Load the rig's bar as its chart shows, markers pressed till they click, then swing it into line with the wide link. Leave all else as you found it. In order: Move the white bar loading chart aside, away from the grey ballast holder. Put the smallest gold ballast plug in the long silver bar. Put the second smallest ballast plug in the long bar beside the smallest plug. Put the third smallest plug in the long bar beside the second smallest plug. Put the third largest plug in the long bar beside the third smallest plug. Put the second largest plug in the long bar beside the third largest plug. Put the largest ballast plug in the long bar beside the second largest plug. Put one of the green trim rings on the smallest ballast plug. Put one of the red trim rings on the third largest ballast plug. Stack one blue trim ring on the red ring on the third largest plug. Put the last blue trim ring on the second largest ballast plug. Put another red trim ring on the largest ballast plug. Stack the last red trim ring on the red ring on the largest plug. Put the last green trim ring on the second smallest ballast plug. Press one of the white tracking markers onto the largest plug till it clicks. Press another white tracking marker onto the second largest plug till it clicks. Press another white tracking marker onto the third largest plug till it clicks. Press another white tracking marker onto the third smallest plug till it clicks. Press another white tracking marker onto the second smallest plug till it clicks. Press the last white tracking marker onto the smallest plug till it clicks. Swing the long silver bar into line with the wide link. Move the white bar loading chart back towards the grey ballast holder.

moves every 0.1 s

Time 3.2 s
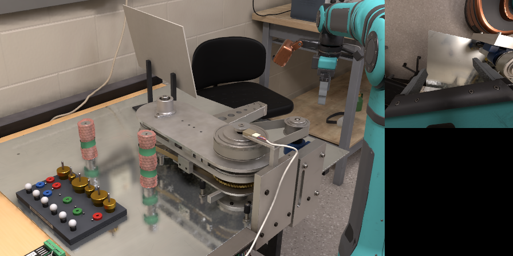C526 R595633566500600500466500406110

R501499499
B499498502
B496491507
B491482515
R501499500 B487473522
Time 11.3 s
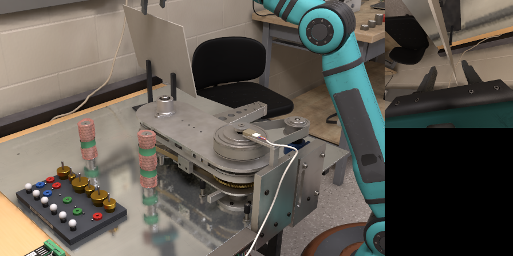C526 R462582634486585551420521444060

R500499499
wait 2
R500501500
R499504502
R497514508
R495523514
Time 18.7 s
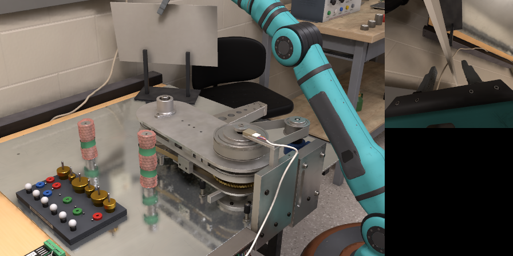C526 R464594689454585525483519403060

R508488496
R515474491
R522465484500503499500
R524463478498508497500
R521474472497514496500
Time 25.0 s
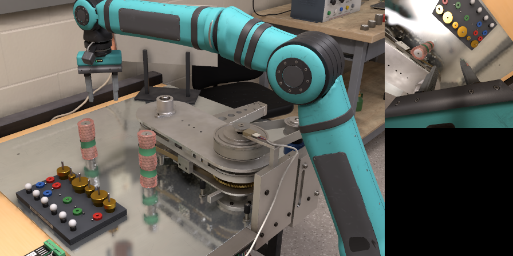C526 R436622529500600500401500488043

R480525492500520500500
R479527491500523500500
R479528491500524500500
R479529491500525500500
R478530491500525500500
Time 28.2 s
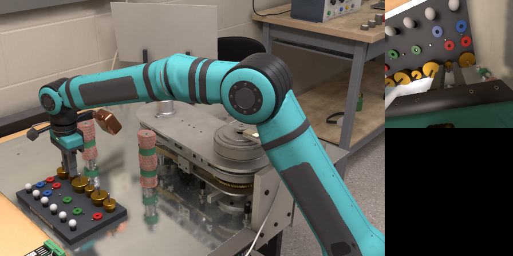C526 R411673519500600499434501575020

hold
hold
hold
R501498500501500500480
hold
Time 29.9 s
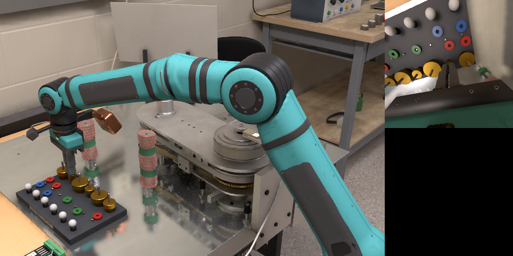C526 R411672519500600500434500575005

R502443502
R504431506
R507426511
R510426517
R516432528
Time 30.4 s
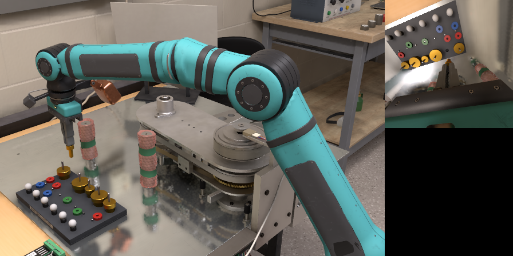C526 R412648522500600500434500576005

R521441539
R528458551
R532474559
R536487564
R539493565
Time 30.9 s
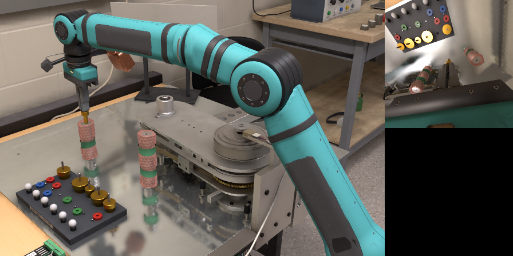C526 R421632541500600500434500575005

R544496564
R548497561
R553498557
R557498554
R561498549500500500500
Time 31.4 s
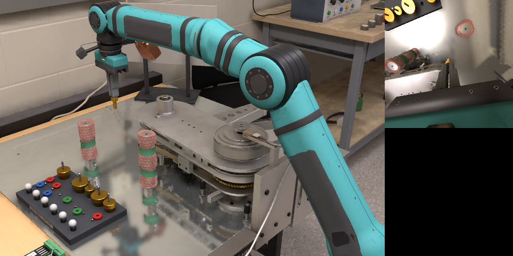C526 R439632565500600500434500575005

R564498546
R566498543
R567498540
R568498539
R568498539
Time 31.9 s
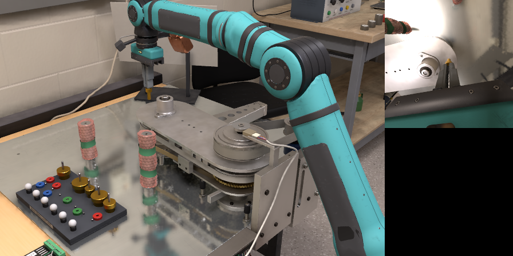C526 R461632581500600499434500575005

R568499539
R568498539
R569498538
R569498538
R569498538
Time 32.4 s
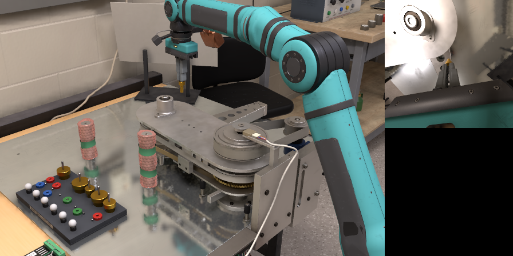C526 R489632599500600499434500575005

R568498539
R568498539
R568498539
R569498538
R569499538
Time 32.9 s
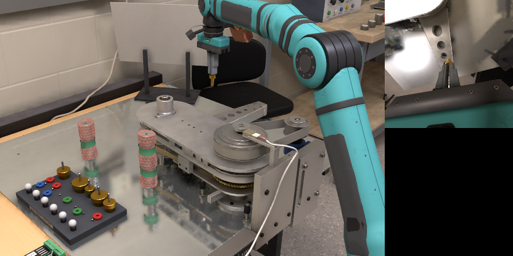C526 R515632614500600499434500575005

R568503538
R565510537
R557527532
R546544526
R532557517
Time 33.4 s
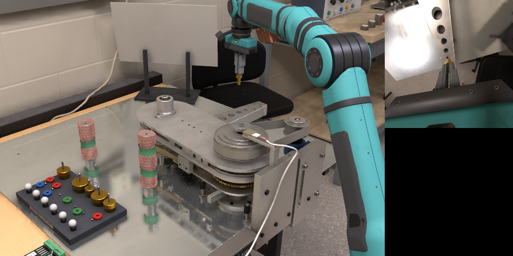C526 R538638628500600499434500575005

R521562511
R512555505
R506543502
R503527500
R502514499
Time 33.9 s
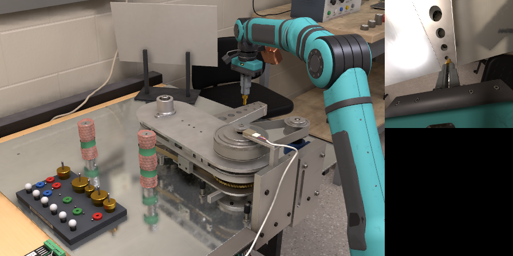C526 R543658631500600499434501575005

hold
hold
R501499500
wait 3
R501498499
R501499498
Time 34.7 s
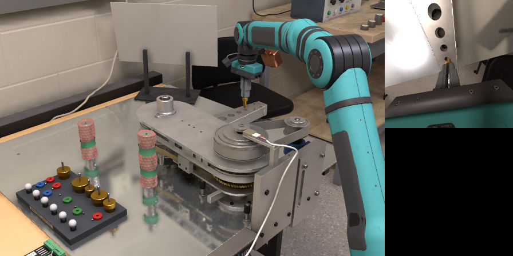C526 R543660631500600500434500575005

R502499496
R503500495
R503500495
R502502496
R502504498
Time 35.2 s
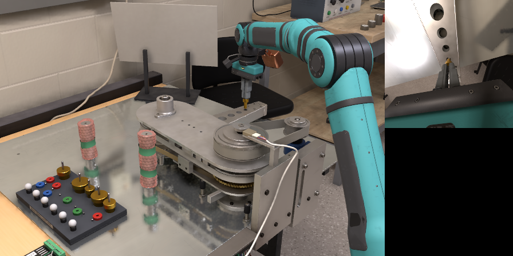C526 R544661630500600500434500575005

R501506499
R501506499
R501506499
R501506499
R501506500
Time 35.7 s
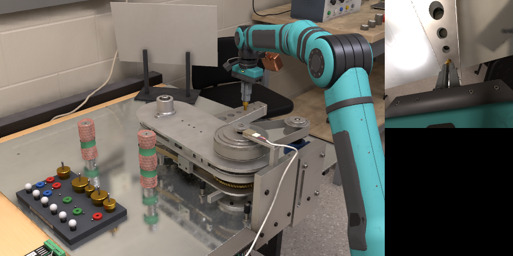C526 R544664630500600500434500575005

R501506500
R501506500
R501506499
R501506499
R501506499
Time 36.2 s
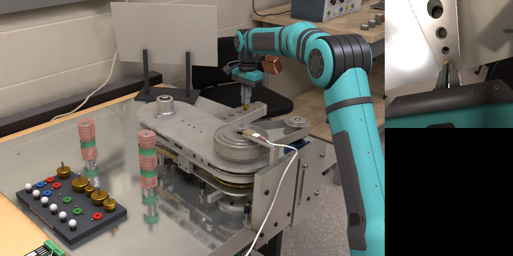C526 R544667630500600500434500575005

R501506499
R501505499
hold
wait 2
R501499500
hold
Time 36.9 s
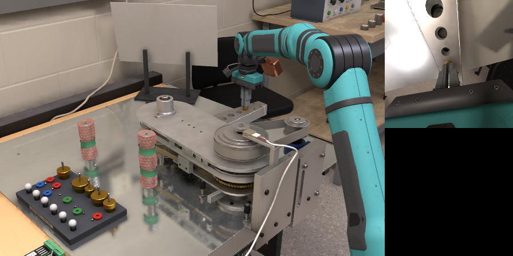C526 R544669630500600500434500575005

hold
hold
R501498499500501500515
hold
hold
hold
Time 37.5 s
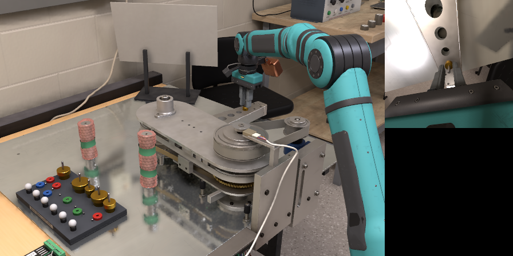C526 R544669630500600499435501576020

hold
R501496499
R501492499
R501477499
R500461498500499501500
R498444493500498501500
R495436486500496500500
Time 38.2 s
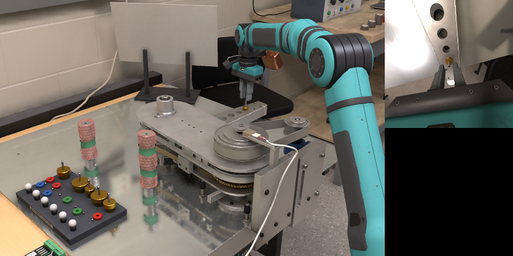C526 R544662630500600500435500576020

R488437472500495500500
R481445458500495500500
R475461445500495500500
R471476437500495500500
R469488432500495500500
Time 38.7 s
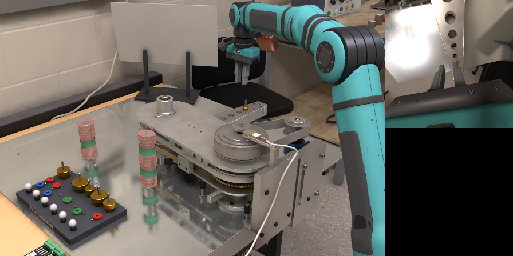C526 R537641614500600500430500571020

R468494430500495500500
R468497429500495500500
R468498429500494501500
R467499428499494501500
R467499428499494501500
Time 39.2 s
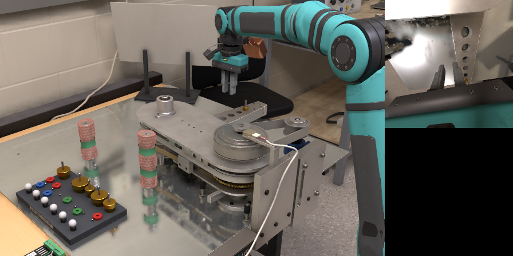C526 R524640587500600500425500566020

R467499428499495500500
R467498429500495500500
R465498431500495500500
R462498432500495501500
R458499435499495501500
